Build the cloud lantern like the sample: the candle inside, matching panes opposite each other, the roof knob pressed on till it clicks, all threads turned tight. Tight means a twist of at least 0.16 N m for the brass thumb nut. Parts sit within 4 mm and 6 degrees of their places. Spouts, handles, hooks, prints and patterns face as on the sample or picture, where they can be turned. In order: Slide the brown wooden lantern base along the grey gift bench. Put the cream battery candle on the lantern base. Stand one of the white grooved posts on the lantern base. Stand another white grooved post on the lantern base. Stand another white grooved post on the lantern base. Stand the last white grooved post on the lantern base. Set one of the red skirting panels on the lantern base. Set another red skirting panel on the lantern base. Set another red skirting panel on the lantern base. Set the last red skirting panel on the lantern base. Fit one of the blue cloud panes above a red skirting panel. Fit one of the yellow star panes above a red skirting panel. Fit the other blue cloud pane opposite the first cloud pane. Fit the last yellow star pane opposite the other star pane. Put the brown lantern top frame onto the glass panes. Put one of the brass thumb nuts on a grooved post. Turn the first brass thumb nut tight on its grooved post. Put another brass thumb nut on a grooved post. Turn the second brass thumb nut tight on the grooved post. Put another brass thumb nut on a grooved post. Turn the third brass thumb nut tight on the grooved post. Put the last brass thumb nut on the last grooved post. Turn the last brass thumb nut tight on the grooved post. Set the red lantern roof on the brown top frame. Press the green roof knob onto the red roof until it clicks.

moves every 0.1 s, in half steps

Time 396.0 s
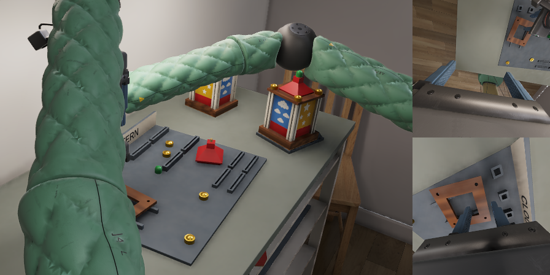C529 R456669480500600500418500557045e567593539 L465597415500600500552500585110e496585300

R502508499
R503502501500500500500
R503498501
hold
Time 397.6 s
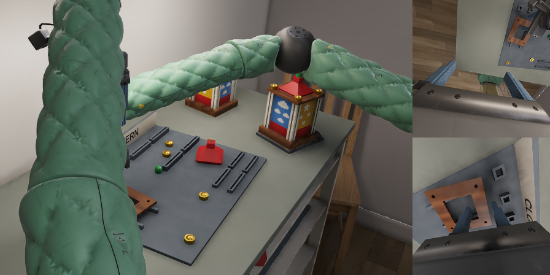C529 R456673480500600500418500557045e567595539 L465597414500600500552500585110e496585300

R503522501
R503516501
R503508501
hold
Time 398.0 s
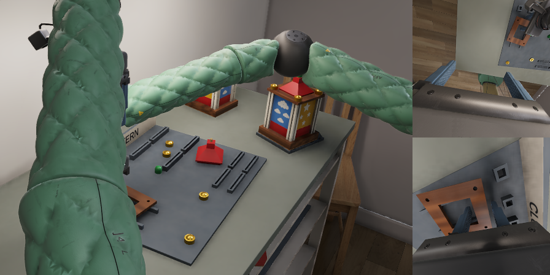C529 R456677480500600500418500557045e566597540 L465597415500600500552500585110e496585300

hold
R503496501500498500476
hold
hold
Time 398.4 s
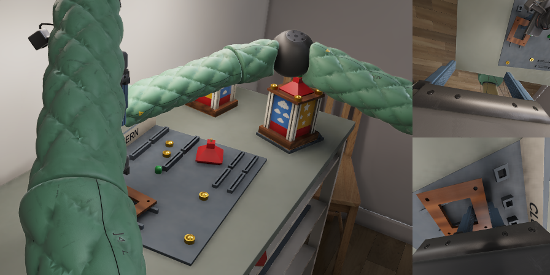C529 R456676480500600500417500556027e566597539 L465597414500600500552500585110e497585300

hold
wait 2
R503496501500502500491
hold
hold
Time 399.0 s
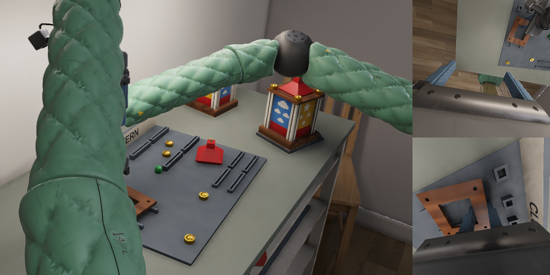C529 R456676480500600500417500556027e566597539 L465597415500600500552500585110e496585300

R504486502
R506474506500502500500
R512460518500508500500
R519450535498514501500
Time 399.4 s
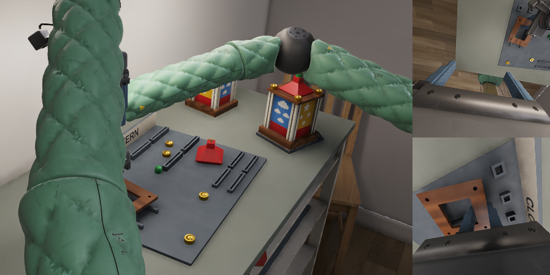C529 R457672481500600501419500559027e568595541 L465597415500600500552500585110e497585300

R529446557498520501500e526478528
R538446578500526500500
R543448589500528500500
R543458592499528498500
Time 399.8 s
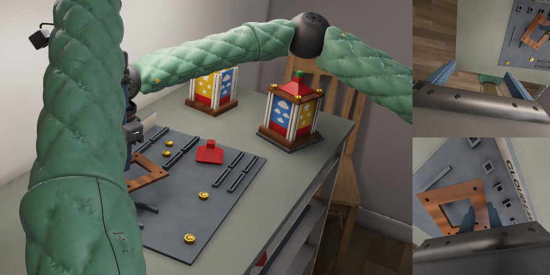C529 R464661497500600500431500572027e578587551 L466597415500600500552500585110e497585300

R545460595499528498500
R547464594500528500500e547488541
R547466594502528499500e546486536
R545466595502528499500e546494536
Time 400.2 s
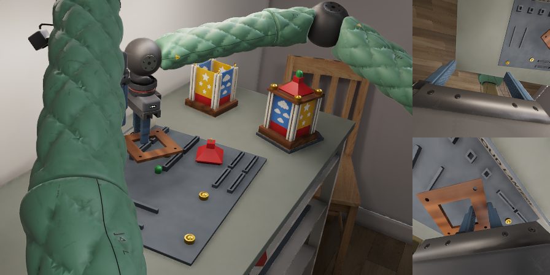C529 R474654518500600500448500585027e592583563 L465597415500600500552500585110e497585300

R545468595500526500500e546498536
R545470595500526500500e547498534
R545470595500528500500e545500530
R547470594500528500500e543500529
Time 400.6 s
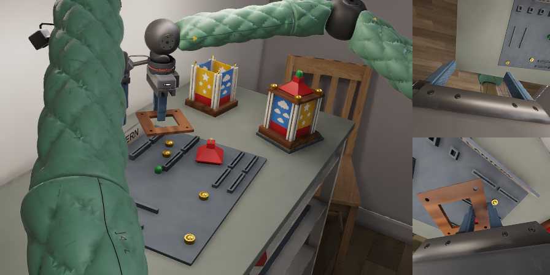C529 R483648539500600500467500594027e606580572 L465597415500600500552500585110e497585300

R547470598500528500500e545500527
R546472597500528500500
R546474597500528500500
R548474596500528500500
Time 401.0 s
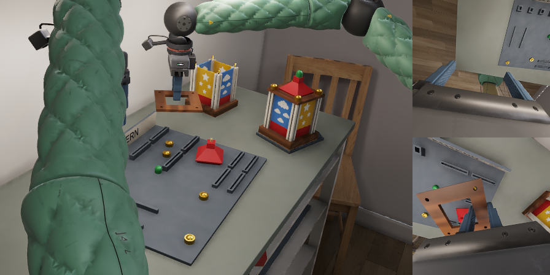C529 R493642560500600500488500599027e619579579 L465597415500600500552500585110e497585300

R547476594500526500500e533504516
R546476597500526500500e529502514
R546476597500528500500e529506514
R549478597500528500500e526508514
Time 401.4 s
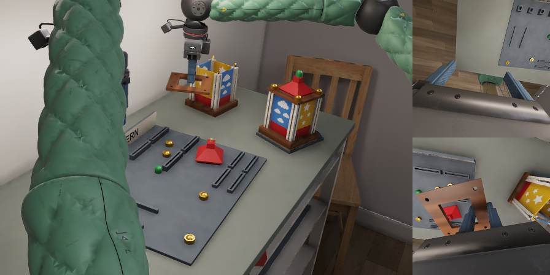C529 R503637581500600500509500600027e631578583 L465597415500600500552500585110e497585300

R548480600500528500500e522510511
R547480598500528500500e519512511
R547482598502528499500e516510509
R546484597502528499500e512510507
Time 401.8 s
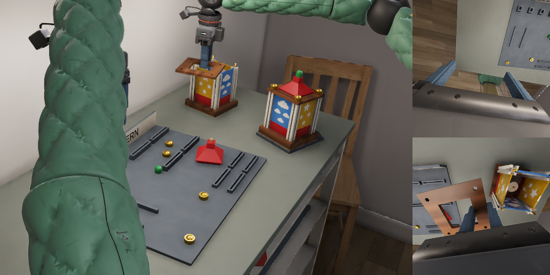C529 R512634603500600500530500595027e639579586 L466597415500600500552500585110e497585300

R547484598500528500500e509512506
R549488597500528500500e506514506
R548496596500528500500e501516504
R543506589500526500500e493518504
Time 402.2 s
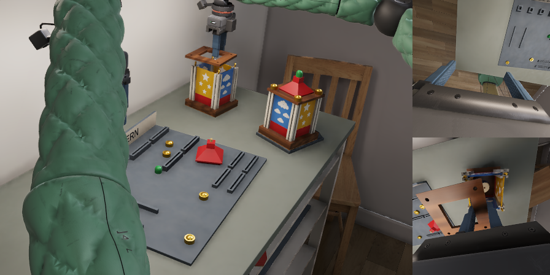C529 R522632624500600499549501587027e645580588 L466597415500600500552500585110e497586300

R534516571502522499500
R523524548503518501500
R513524523
R506518506500504500500
